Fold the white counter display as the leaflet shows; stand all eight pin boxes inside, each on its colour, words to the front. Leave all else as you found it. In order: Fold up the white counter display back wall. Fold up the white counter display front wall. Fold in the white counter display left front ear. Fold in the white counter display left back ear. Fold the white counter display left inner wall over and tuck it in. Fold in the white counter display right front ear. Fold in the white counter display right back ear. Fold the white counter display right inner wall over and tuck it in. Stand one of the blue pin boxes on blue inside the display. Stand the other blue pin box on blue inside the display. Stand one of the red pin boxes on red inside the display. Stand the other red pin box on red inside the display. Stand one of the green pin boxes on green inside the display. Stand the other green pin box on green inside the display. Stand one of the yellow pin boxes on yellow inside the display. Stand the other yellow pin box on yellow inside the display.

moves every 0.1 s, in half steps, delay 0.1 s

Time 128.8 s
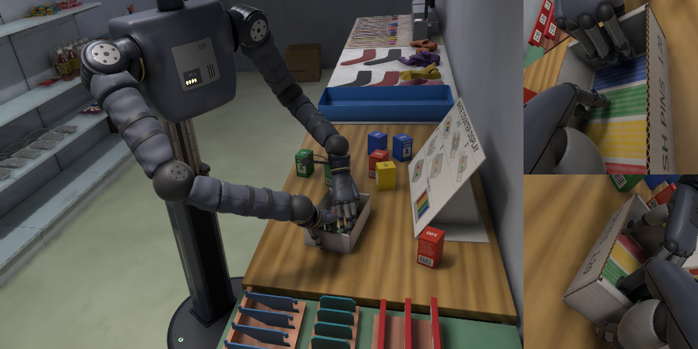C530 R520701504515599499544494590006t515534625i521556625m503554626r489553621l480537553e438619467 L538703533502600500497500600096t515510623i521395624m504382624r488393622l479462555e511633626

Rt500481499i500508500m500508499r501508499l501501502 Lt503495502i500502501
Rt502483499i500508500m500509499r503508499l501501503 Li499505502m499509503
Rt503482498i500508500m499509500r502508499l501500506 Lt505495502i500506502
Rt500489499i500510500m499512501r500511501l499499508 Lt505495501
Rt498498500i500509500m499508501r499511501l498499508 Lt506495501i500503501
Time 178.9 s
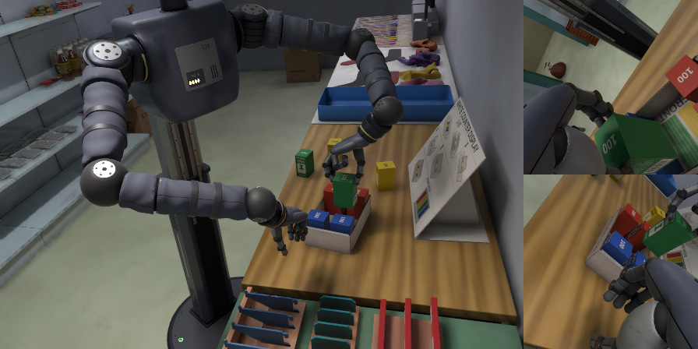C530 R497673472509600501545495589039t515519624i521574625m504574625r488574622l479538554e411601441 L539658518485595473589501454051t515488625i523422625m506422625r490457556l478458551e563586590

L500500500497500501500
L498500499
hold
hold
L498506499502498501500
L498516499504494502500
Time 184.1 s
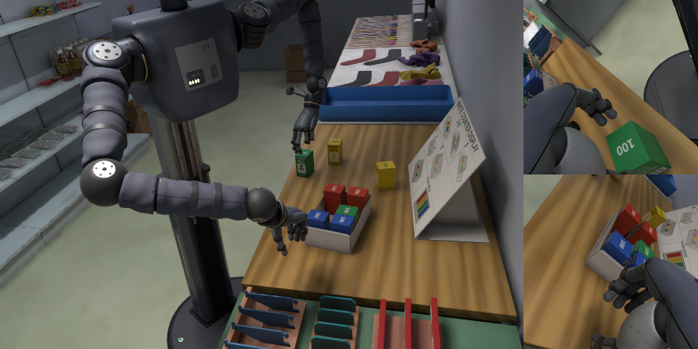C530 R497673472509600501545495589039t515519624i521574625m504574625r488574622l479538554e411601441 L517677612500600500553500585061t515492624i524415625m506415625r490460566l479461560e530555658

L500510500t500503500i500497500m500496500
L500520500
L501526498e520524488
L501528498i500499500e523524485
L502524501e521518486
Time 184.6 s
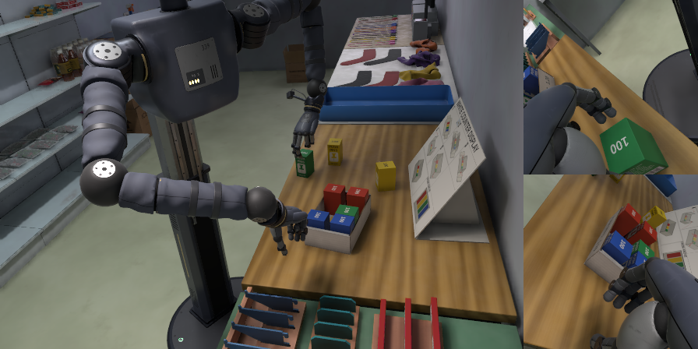C530 R497673472509600501545495589039t515519624i521574625m504574625r488574622l479538554e411601441 L517682612500600500553500585067t515494624i524412625m506412625r490460566l479461560e534559655

L500516500e513512491
Le508506493
hold
hold
hold
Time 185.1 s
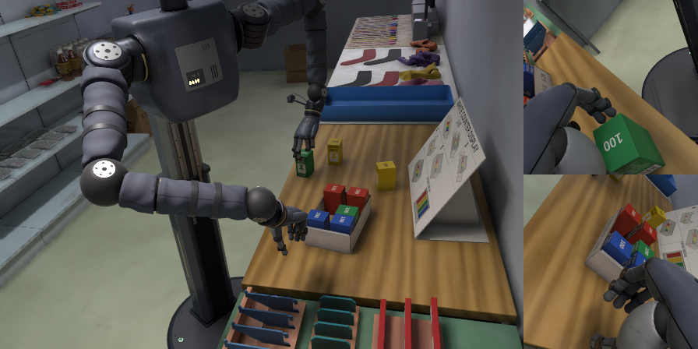C530 R497673472509600501545495589039t515519624i521574625m504574625r488574622l479538554e411601441 L517684612500600500553500585068t515494624i524412625m506412625r490460566l479461560e536561654

L499502502t500494500i500506500m500505500
L499504502
Lt500494500i500505500m500505500
Lt499495500i500505500m500505500e505500494
L500502500t499496500i500505500m500505500
Lt500501500i500501500m500505500
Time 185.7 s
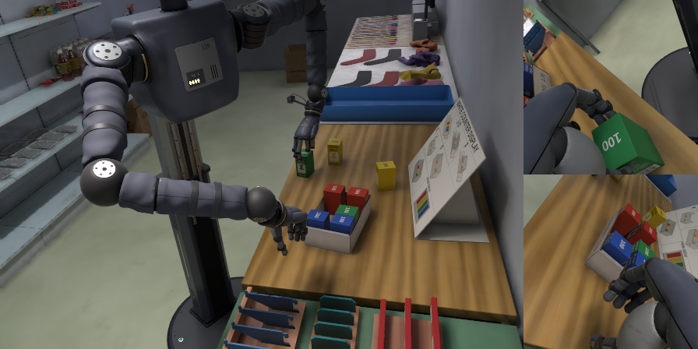C530 R497673472509600501545495589039t515519624i521574625m504574625r488574622l479538554e411601441 L517685612500600500553500585054t515488624i524419625m506419625r490460566l479461560e537561653

Lt500498500i500501500m500501500
L500500500t501492500i500503500m500501500r500499498l500500499
Lt501487499i500505500m500503499r500500497l500500497
L500496500m500504499r500500497l501500497
L498482499t501488499i499507500m500506499r500500497
L499462497i499508499m500507499r500500497l501499497
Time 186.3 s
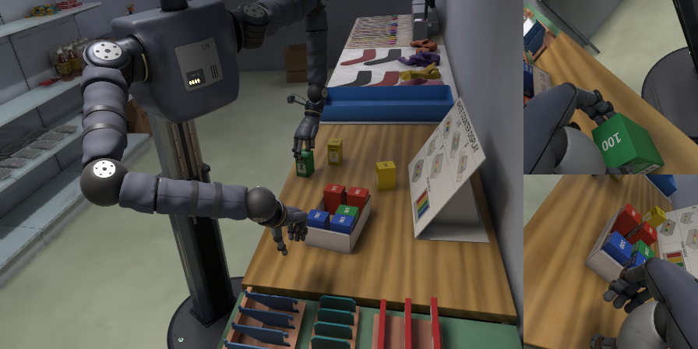C530 R497673472508600501545495589039t515519624i521574625m504574625r488574622l479538554e411601441 L517684612500600500553500585051t515486624i524420626m506419625r490460563l479461557e536560654

L501426485500506500500t500488499r500500497
L503394468500514500500m500506499r500500497l500500498e473414504
L505398437500530500500i500506499m500505499r500499497l500500498e491430491
L509416403499546502500e518470478
L513450381499556502500e548526468
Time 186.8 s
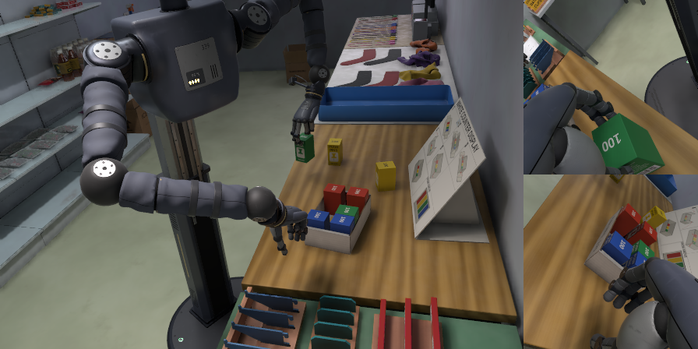C530 R496673472509600501545495589039t515519624i521574625m504574625r488574622l479538554e411600441 L517664605500600500563500578051t515487625i524421625m506421625r490460559l479460554e532545654

L516482371500562500500r499499498l500499498e565590461
L517496365500564500500
L519500366499562497500
L516500367499562497500t501487498r500498499l500499499
L512498365500564500500
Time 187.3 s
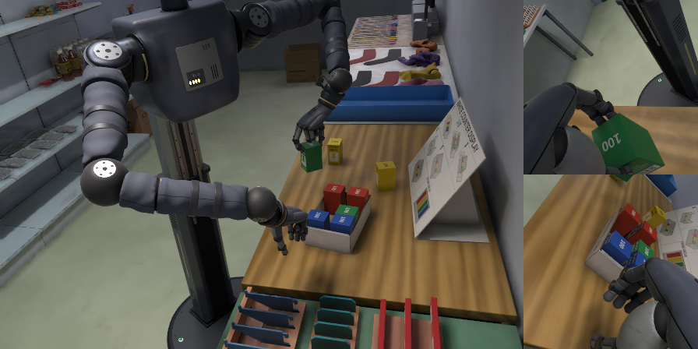C530 R497673472508600501545495589039t515519624i521574625m504574625r488574622l479538554e411601441 L522658567500600500597500524051t515487625i524421625m506421625r490459556l478459551e551578635

L511498364500566500500
L512498365500564500500
L511498378500558500500e520550333
L508500396501552498500e510520352
L504498430499536497500
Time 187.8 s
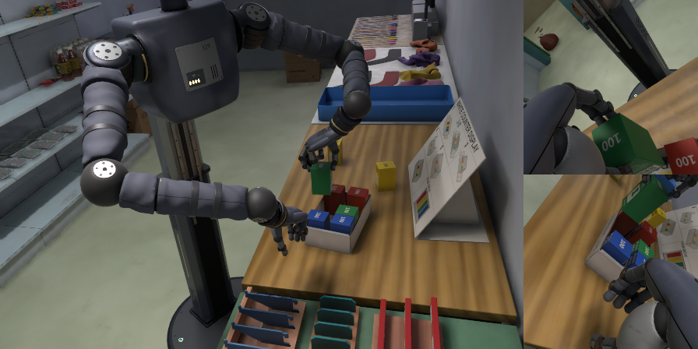C530 R497673472508600501545495589039t515519624i521574625m504574625r488574622l479538554e411601441 L526658531500600500594501467051t515486624i524421625m506420625r490457556l478458551e559598591

L500498464498518499500
L499500488500508500500
hold
hold
hold
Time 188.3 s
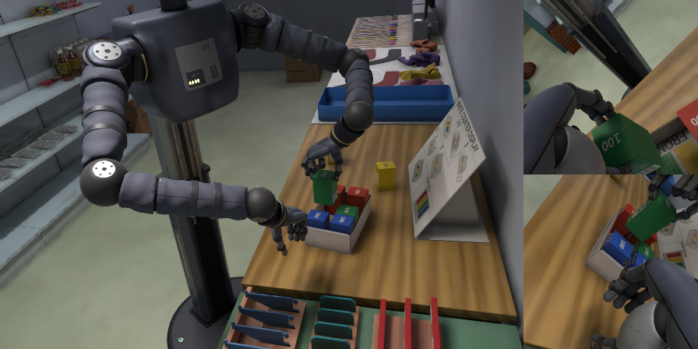C530 R497673472509600501545495589039t515519624i521574625m504574625r488574622l479538554e411601441 L526657524500600500589500454051t515486624i524421625m506420625r490457556l478458551e558599584

L499508502498496499500
L501516503497494501500
L501524503t502488499i499506500
L501534503
L499544502
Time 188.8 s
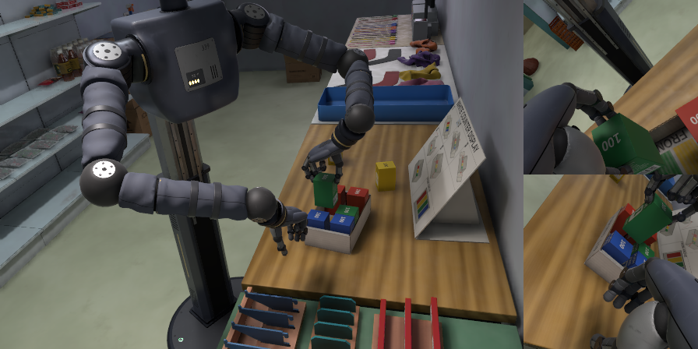C530 R497673472509600501545495589039t515519624i521574625m504574625r488574622l479538554e411601441 L526662524500600499590500457051t516487624i524421625m506420625r490457556l478458551e557601586

L498550499
L494552499
L492552498
L491552500
L491548500
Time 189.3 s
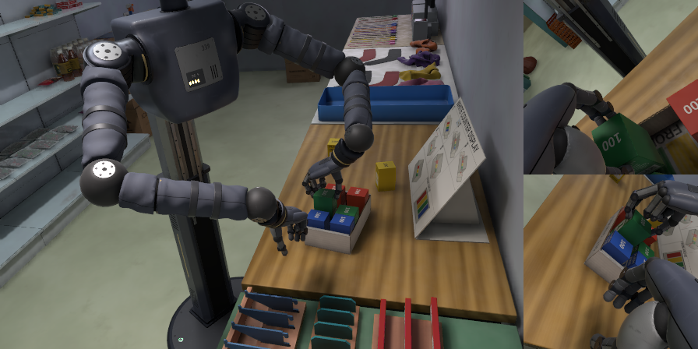C530 R497673472509600501545495589039t515519624i521574625m504574625r488574622l479538554e411601441 L525676524499600499590500457051t516486624i524420626m506420625r490457556l478458551e554607583

L496538500
L496528500
L498514499
hold
hold
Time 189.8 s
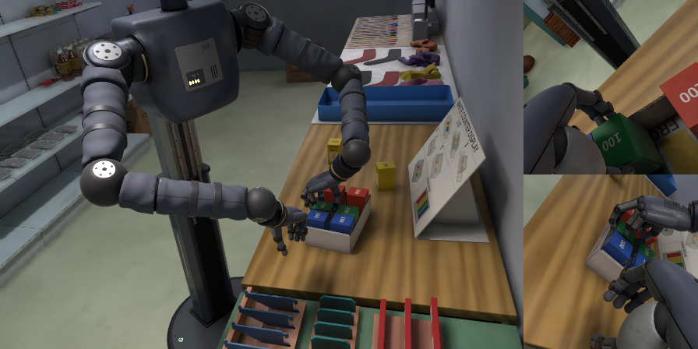C530 R497673472509600501545495589039t515519624i521574625m504574625r488574622l479538554e411601441 L524684524500600499590500457051t516486624i524420626m506420625r490457556l478458551e552610582

hold
Lt499488499
hold
hold
hold
hold
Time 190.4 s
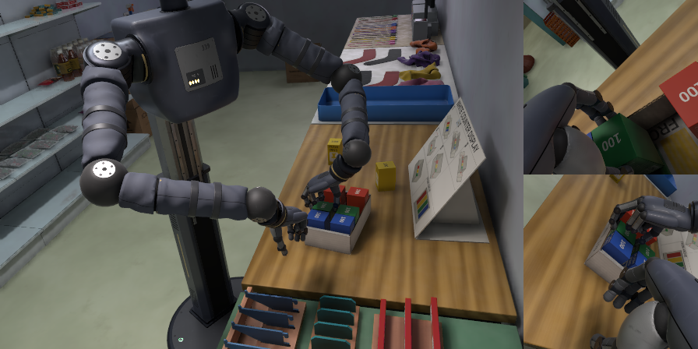C530 R497673472509600501545495589039t515519624i521574625m504574625r488574622l479538554e411601441 L524684523500600499590500457051t515487624i524421626m506420625r490457556l478458551e552609582

hold
L500502500t501494500i500503500m500503500
L500504500t501500500i500500501m500501500
Lt500501500i500498500m500499500
Lt500502500i500497500m500497500
L499500502t499503500i500497500m500496500
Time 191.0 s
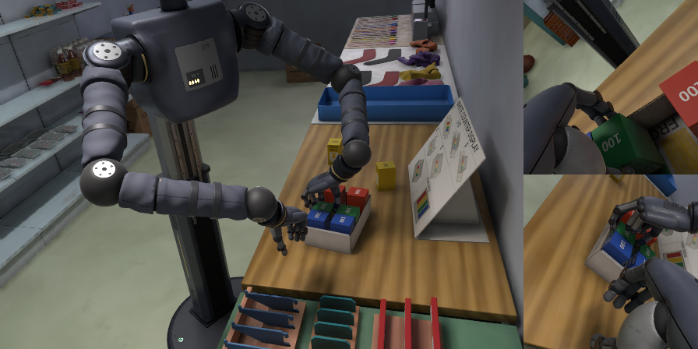C530 R497673472509600501545495589039t515519624i521574625m504574625r488574622l479538554e411601441 L524684523500600499590500457055t515488625i524418626m506418625r490457556l478458551e552610582

L500496500i500498500
L500480500t499503500m500499500
L502462501
L503450508500496500500t500501500
L503450520500490500500r500502502l500501502
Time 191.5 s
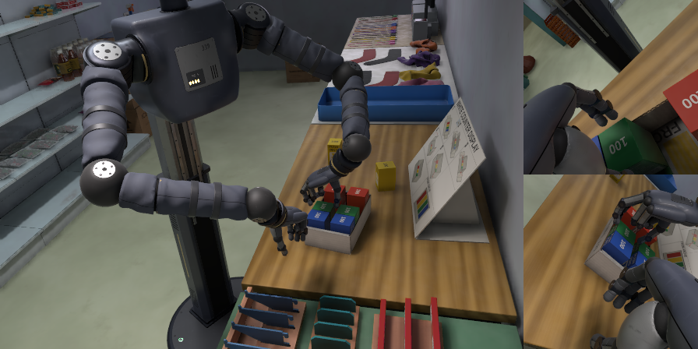C530 R497673472509600501545495589039t515519624i521574625m504574625r488574622l479538554e411601441 L524677524500600499591500458060t515491625i524416626m506416625r490457556l478458551e554607585

L510468550500478500500t500499500r500501504l500501503
L518490579500464500500r500503504l501502506
L524500604502452501500r500501506l500501504
L525500618502446501500r500500504l500500502
L525500623500444500500r500500504l500500502
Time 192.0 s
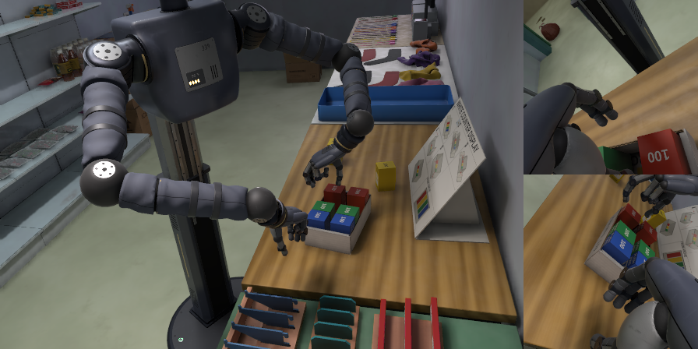C530 R497673472508600501545495589039t515519624i521574625m504574625r488574622l479538554e411601441 L529673547500600500600500493059t515491625i524416626m506416625r490460563l478460556e555597614

L525500623499444502500
L525500623499444502500r500500502
L528500622500444500500l501500502
L528500622502444501500r500500501
L528500622500444500500
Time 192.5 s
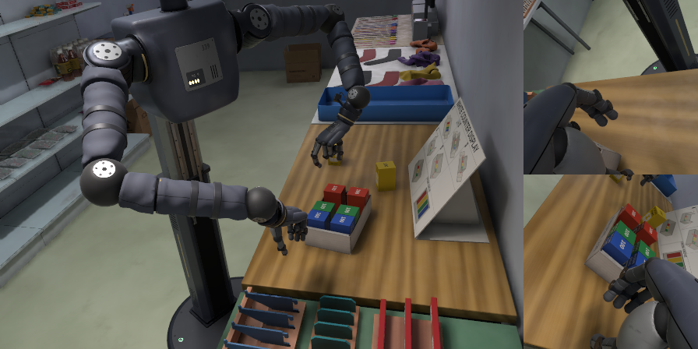C530 R497673472509600501545495589039t515519624i521574625m504574625r488574622l479538554e411601441 L536673581500600500589501545059t515491625i524416626m506416625r490460566l479460559e547569642

L528500622500442500500
L528500622500442500500
L528502622500444500500e469452525
L527502619500444500500
L524504607500450500500
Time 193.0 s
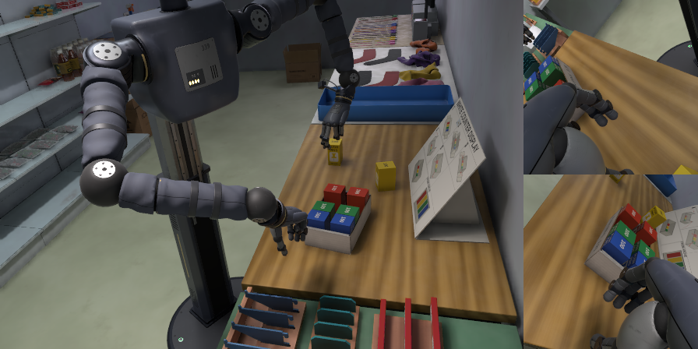C530 R497673472509600501545495589039t515519624i521574625m504574625r488574622l479538554e411601441 L544673614500600500553500585059t515491625i524416626m506416625r490460566l479460559e539551650

L519508590500458500500
L512516556500472500500
L507522526500486500500
L503514508
L499504502
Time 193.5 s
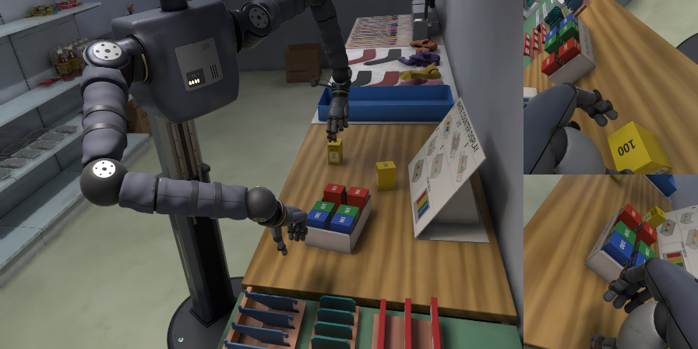C530 R497673472509600501545495589039t515519624i521574625m504574625r488574622l479538554e411601441 L547677629500600500532501595059t515491625i524416626m506416625r490460566l479460559e538553651

hold
hold
hold
L500510500t500504500i500495500m500495500
L500520500
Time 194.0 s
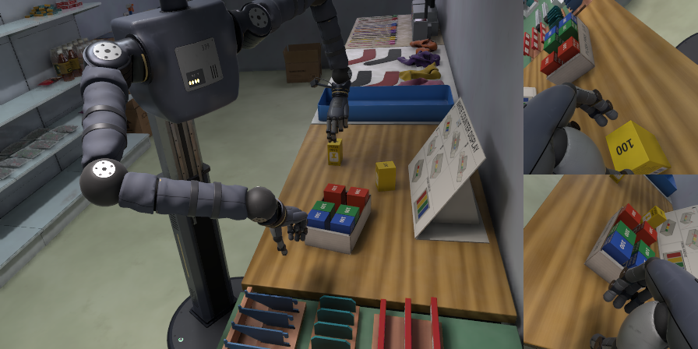C530 R497673472509600501545495589039t515519624i521574625m504574625r488574622l479538554e411601441 L547678629500600500532500595061t515491625i524415626m506415625r490460566l479460559e539554650

L501526498
L500528500m500499500
L500522500
L498516499
hold
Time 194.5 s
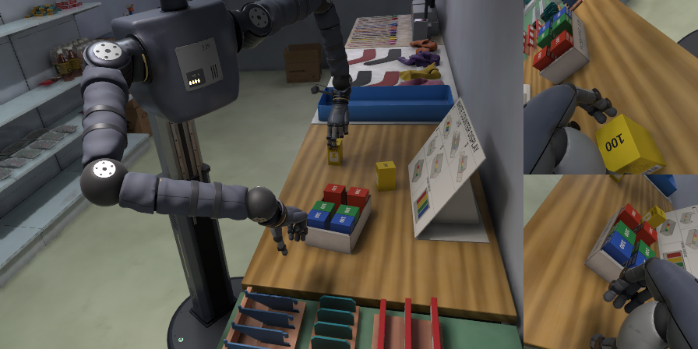C530 R497673472509600501545495589039t515519624i521574625m504574625r488574622l479538554e411601441 L547684629500600500532500595068t515495625i524412626m506411625r490460566l479460559e541560649

hold
hold
L500502500t500496500i500502500m500505500
hold
L500502500m500505500
L500502500t500497500i500502500m500505500
